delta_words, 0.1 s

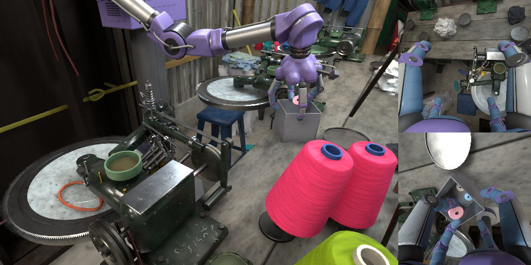R 323 362 785, 17 96 21, -98 15 9, 78, tips 0 -33 178, 65 0 185, 0 65 185, -32 5 177. L 378 -23 1282, 56 82 -15, 8 -23 -97, 195, tips 0 110 179, 110 0 179, 0 -110 179, -110 0 179. Camera 1260, -1 52 86, 100 3 0

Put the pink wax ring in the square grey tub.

R left 2 down 26 away 1 tipaway 0 close 15t500509496i500500500m500500500r510490496 L right 0
